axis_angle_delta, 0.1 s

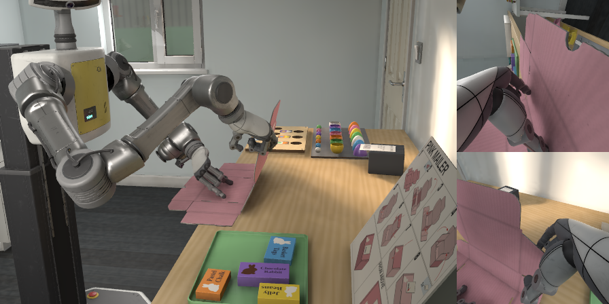R 654 -173 1011, -20 50 -85, 98 18 -12, 29, tips 15 20 122, 17 83 124, 7 47 80, -11 43 71. L 551 -50 851, 78 0 -62, -3 100 -4, 67, tips 9 6 134, 16 -107 136, 7 -47 80, -11 -44 71. Base. Camera 834 -1344 1347, -20 94 -28, 98 20 -3

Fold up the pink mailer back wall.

right position: -4.6 -0.2 0.4; rotation: 0.87 -0.24 0.43 9.3; gripper: 2.7; thumb: 0.0 0.0 0.1; index: 0.0 -0.4 -0.1; middle: 0.0 0.0 0.1; ring: 0.1 0.0 0.0
left position: -0.1 0.1 -1.4; rotation: -0.08 1.00 -0.01 1.5; gripper: 5.2; thumb: 0.1 -0.6 0.1; index: 0.8 0.0 0.1; middle: 0.0 0.0 0.0; ring: 0.0 0.0 0.0
base: 0.0 0.0 0.0
